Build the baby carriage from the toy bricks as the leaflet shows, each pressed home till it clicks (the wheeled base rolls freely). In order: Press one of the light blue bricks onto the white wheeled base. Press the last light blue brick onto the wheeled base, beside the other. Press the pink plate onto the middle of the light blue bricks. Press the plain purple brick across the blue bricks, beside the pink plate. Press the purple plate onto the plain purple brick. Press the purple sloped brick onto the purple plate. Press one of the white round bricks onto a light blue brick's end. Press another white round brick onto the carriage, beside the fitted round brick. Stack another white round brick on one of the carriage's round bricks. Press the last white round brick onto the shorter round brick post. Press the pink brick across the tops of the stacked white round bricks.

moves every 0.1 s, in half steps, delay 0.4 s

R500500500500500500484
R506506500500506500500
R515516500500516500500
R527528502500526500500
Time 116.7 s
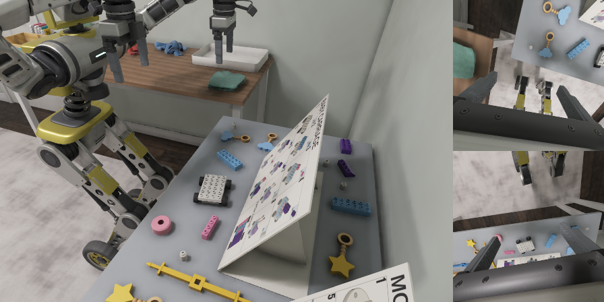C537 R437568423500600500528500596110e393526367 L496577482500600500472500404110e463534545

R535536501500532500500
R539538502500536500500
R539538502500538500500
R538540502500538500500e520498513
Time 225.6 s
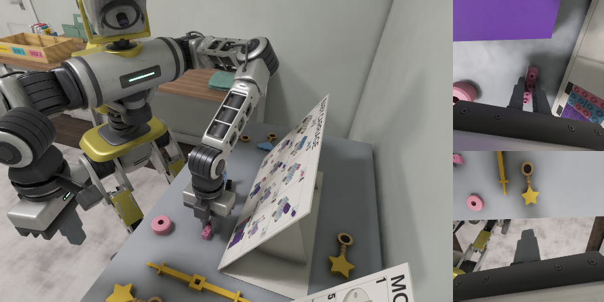C537 R433606324500600500484500401000e361557328 L488645360500600500591500459015e516558417

L501470502500516500500
L502462506500526500500
L503462507500532500500
L506462510500536500500
R501500502 L507460512500536500500
R509502512504508500500 L508460516500536500500
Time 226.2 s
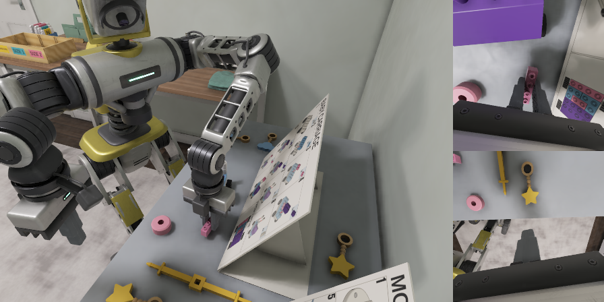C537 R433606324500600500484500401000e361557328 L488641360500600500588500452015e517556418

R520504522509516501500 L509460518500536500500
R530508533514524499500 L507462519500538500500
R536510542516530498500 L508460520502536499500
R539508545517532500500e533482491 L506458521502536499500
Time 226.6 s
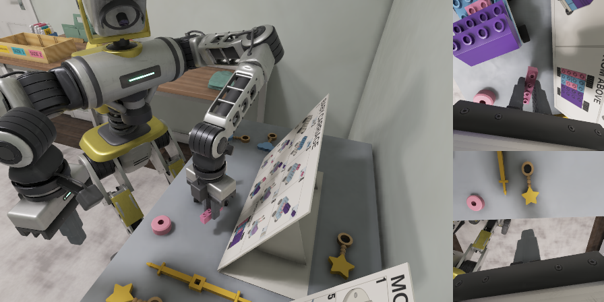C537 R433606325500600500483501401000e361557328 L489632362500600500572500430015e519552422

R539506545518532502500 L505456524500536500500
R539506545519532503500 L503462535500536500500
R539506545520532503500 L499470546501536502500
R541506544519532503500 L497478557503536501500e519480542
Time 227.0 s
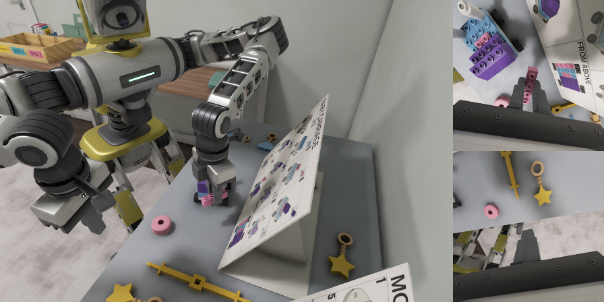C537 R440608332502599511465511407000e366555326 L491623367501600500550500413015e523548427

R541506544519530505500 L498486565502536499500
R539504545519530505500 L497490574500536500500
R539504545520530507500 L497494581500536500500
R539504545519530510500e542490496 L498504582502534499500
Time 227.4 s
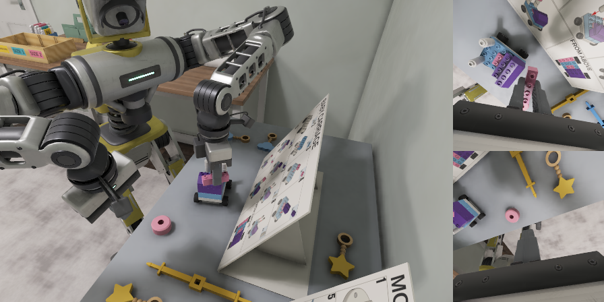C537 R448609342504597525443522421000e373552324 L491616375500600500524500403015e527544434

R539506545519530510500e540492497 L497516574502530499500
R538506543519530510500e538498498 L497524546503518501500
R538504543522528511500e538502498 L498526518501508502500
R540504542522528511500 L501516502
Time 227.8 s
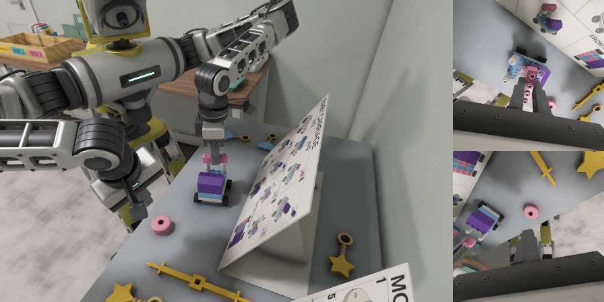C537 R457610352505593537425529440000e382551323 L490614392501600499497499400015e532541446

R541504544520528513500
R539504545520526513500 L500500500
R541506544520526513500
R538506543521526515500
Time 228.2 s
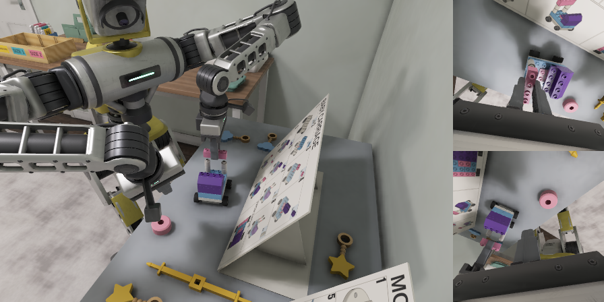C537 R466611362507587550412529463000e391550322 L490619400500600500484500401015e535543452

R538506543520526518500
R538506543520524518500
R540508542522524517500
R538510541522522517500
